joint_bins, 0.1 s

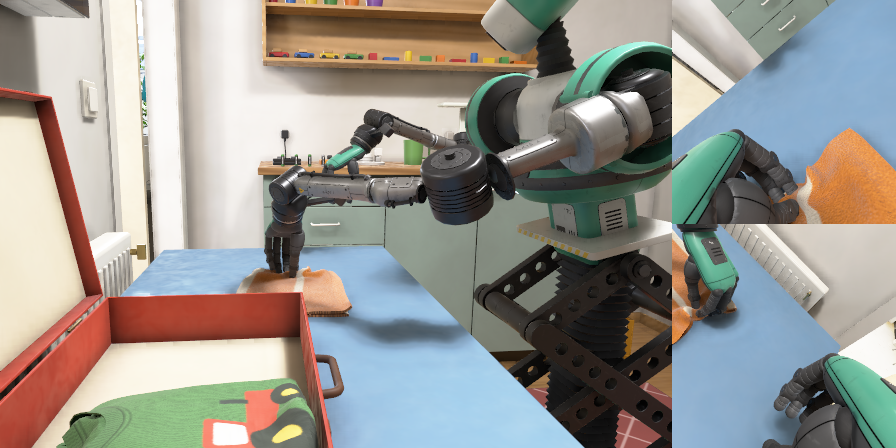R joints -21 70 41 132 69 -69 19, 442 -341 150, 0 1 -100, 98 18 0, 28, tips 15 25 124, 21 68 125, 4 69 125, -13 69 122, -27 71 109. L joints 79 3 -71 55 86 -61 -46, 575 -127 19, 0 -1 -100, -4 100 -1, 0, tips 15 -41 124, 22 -56 125, 4 -55 125, -13 -51 121, -27 -53 109. Torso joints 160. Base. Camera 630 948 304, -13 -98 -17, -99 13 1

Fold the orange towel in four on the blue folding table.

128 128 128 128 128 128 128 74 128 128 128 128 128 128 128 128 128 128 128 128 128 128 128 128 128 128 128 128 128 128 0 128 128 128 128 128 128 128 128 128 128 128 128 128 128 128 128 128 128 128
